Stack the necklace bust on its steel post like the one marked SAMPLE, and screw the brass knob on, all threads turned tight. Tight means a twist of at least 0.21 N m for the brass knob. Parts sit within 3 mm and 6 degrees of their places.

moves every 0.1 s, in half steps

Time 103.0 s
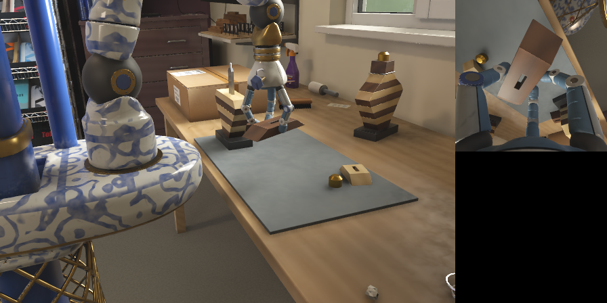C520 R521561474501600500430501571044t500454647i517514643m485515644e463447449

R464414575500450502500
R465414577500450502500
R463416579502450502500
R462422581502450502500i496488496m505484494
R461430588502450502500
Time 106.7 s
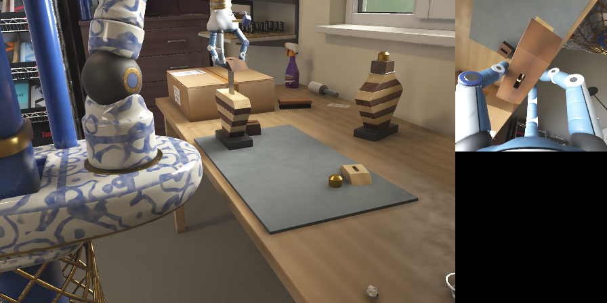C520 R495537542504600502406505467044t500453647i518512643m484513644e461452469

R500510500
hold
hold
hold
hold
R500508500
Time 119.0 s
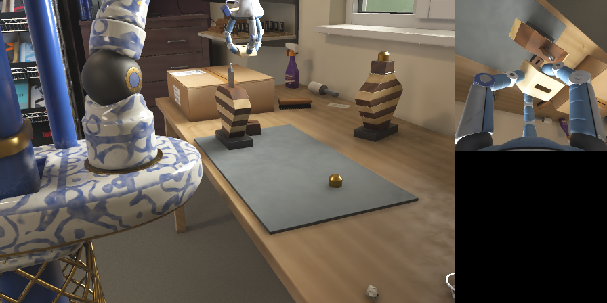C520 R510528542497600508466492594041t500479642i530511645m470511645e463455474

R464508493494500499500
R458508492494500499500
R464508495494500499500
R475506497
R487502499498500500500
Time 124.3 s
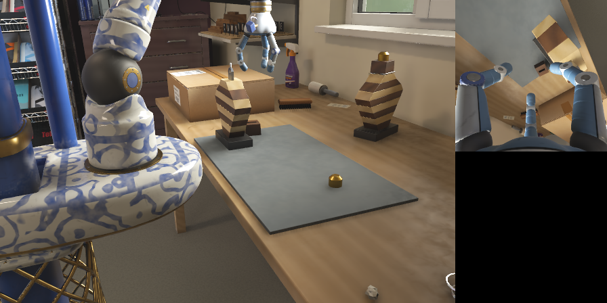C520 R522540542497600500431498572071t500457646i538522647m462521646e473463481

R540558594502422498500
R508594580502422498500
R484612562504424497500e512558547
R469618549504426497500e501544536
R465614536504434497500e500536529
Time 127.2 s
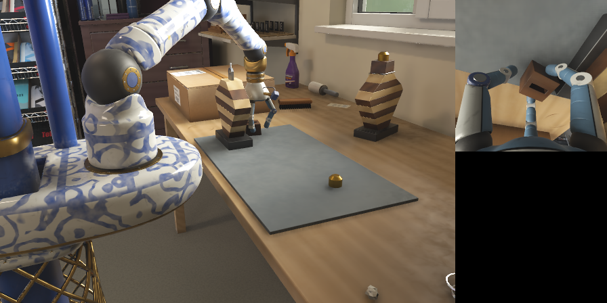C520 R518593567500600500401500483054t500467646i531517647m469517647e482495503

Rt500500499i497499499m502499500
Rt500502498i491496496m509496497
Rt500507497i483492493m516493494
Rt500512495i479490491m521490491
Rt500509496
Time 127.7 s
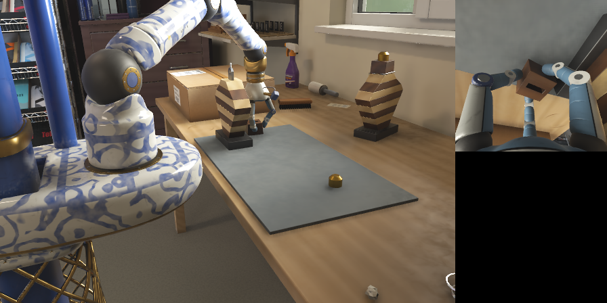C520 R518594567500600500401500483043t500477643i530511645m469512645e483495503

Rt500504498m520494493
hold
hold
R500492500
R500478500
R500458498
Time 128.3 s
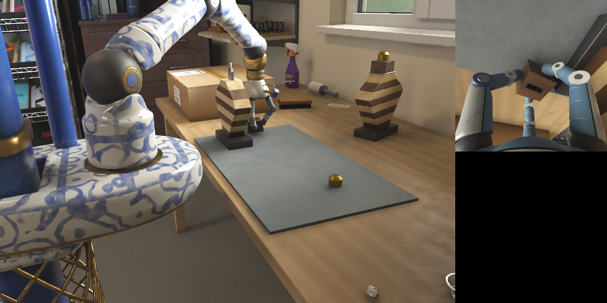C520 R518591567500600500401500483043t500476643i530511645m469512645e482494503

R500440498
R500420500
R500402502
R500390500
R502384500
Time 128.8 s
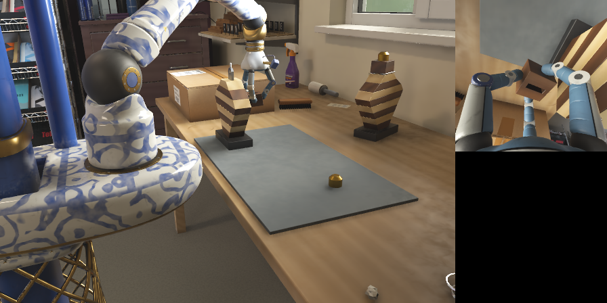C520 R518566567501600500401501483043t500476643i530511645m469512645e480484498

R502390500498512502500
R500402500498530502500
R498416500500546500500i480496493m520495493
R498426498500558498500
R495432495500564500500
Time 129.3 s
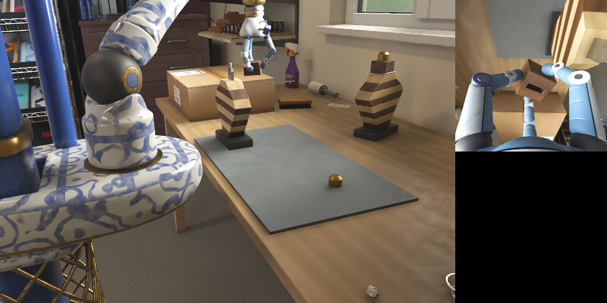C520 R518542566501600500402500521043t500476643i530511645m469512645e477478496

R492436491498564500500
R487438484498564500500e479482496
R477440480500564500500e471470488
R470448472500564500500
R464460465498562500500
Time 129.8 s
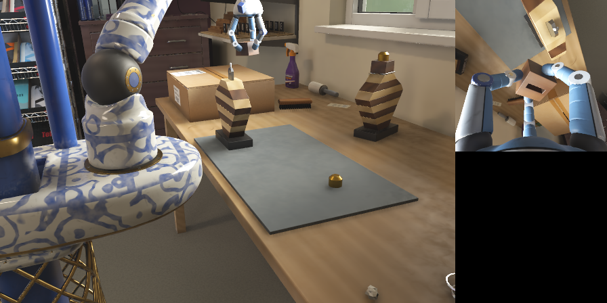C520 R512527561500600500431500572043t500476643i530511645m469512645e471471492

R459474458498562500500m521496493
R453488452500560500500
R456498456500548500500
R464502467498528500500
R477504480498512500500
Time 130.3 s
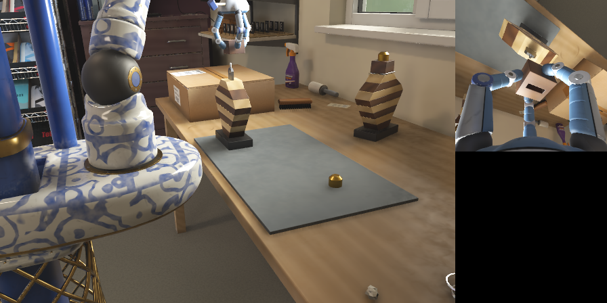C520 R501525550500600500466500594043t500477642i530511645m469512645e461459481

R490502490t500503500
hold
hold
hold
hold
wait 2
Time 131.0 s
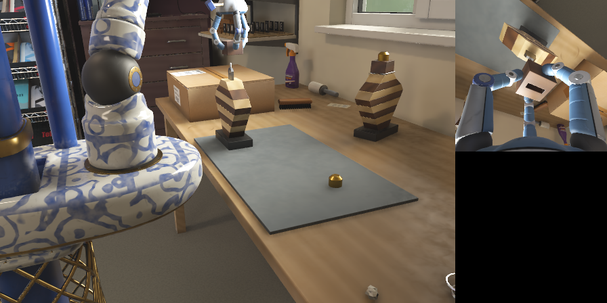C520 R501525550500600500466500594043t500477643i530511645m470512645e460458480

R497504486502500500500
R492512473504502499500
R492512469506502501500i479496493
R493510475
R495504487502500500500
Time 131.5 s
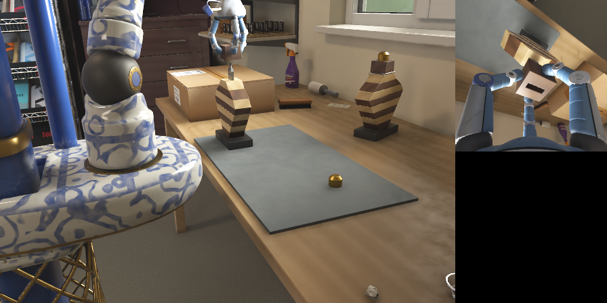C520 R499528544500600503467497594043t500477643i530511645m469512645e458454474

R497502496
R500508500
R502516500i479497493
R500518500t500503498
R500518498
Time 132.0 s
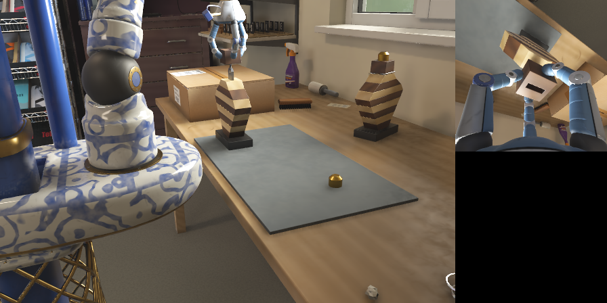C520 R499531544500600503467497594043t500477643i530511645m469512645e458454473

R500518500
R500520500
R500520500m521496493
R500516500
R500508500
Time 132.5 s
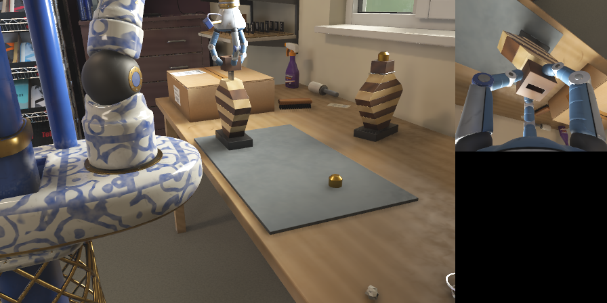C520 R499536544500600503467497594043t500477643i530511645m469512645e458454474

R500502498
hold
hold
hold
R500510500
R500520500m521497493
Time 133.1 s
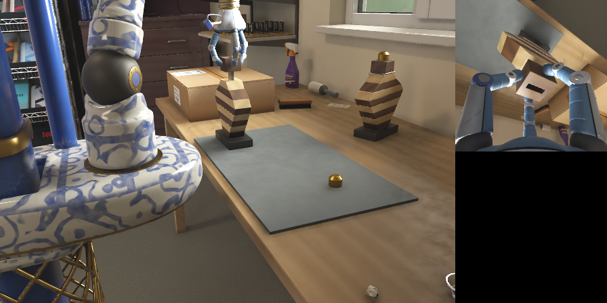C520 R499537544500600503467497594043t500477643i530512645m469512645e458454475

R500524500
R500522498
R500520498
R500518500t500502500
hold
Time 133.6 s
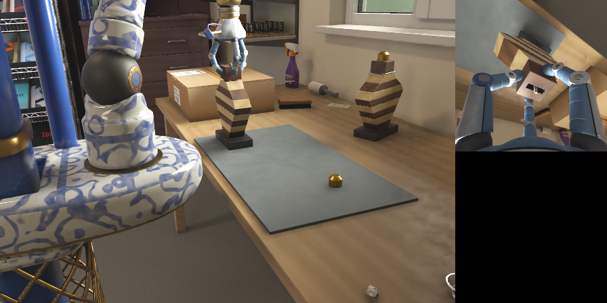C520 R499543544500600503467497594043t500477643i530512645m469513645e459455476

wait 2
Ri485495495m515495495
Rt500501500i494499499m506499499
Rt500499500i500501500m500501500
Rt500499500i501501500m499501500
Rt500498500i501501500m499501500
R500502500t500497500i501502500m499501500
Rt500491501i504504500m496504500
Rt500485502i509509500m491509500
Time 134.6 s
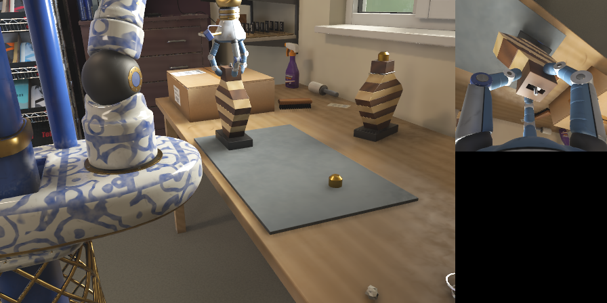C520 R499544544500600504467497594051t500472644i533513646m466514646e459455476

Rt500486503i507508501m493508501
Rt500490502i503506501m497505501
Rt500495501m501502501
Rt500497500
R500496500
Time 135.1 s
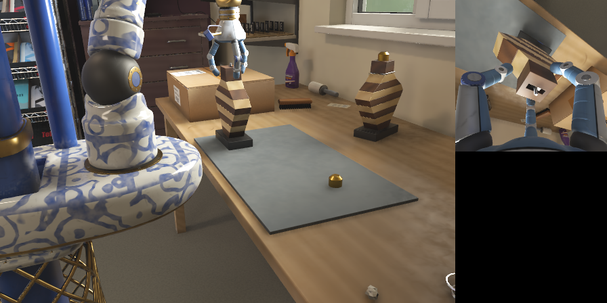C520 R499544544500600503467497594072t500457646i538522647m461522647e459455476

R500480500
R503462495
R516446480
R532440459
R553462430
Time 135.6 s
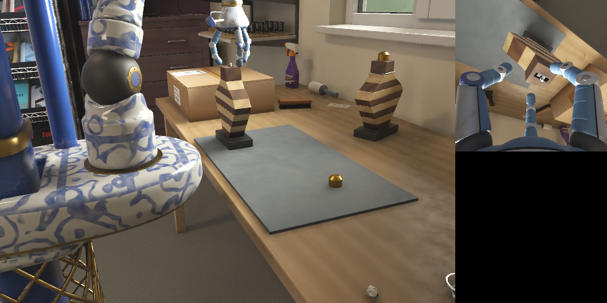C520 R503533540501600504467497594072t500456646i538522647m462522647e459453471

R567492409e504484462
R572524403
R570546404498498500500
R569560408
R565566411498498500500
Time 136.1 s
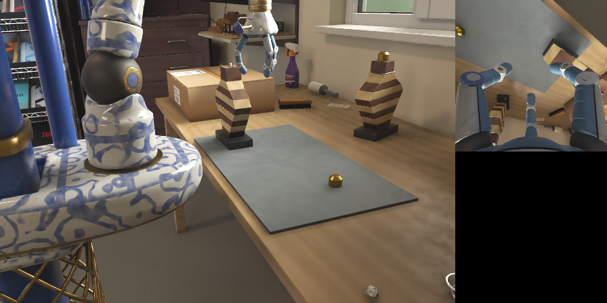C520 R521540515500600503466497594072t500456646i538522647m462522647e463451464

R564570413
R564572413498498498500
R564574413
R562572414498500498500
R562572414498500498500
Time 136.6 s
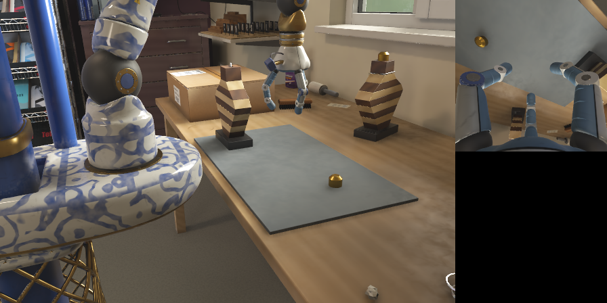C520 R539560492500600502465498594072t500456646i538522647m462522647e475455464

R562572414498498498500e562534505
R562574416498498500500
R562572416
R559568422
R551558432
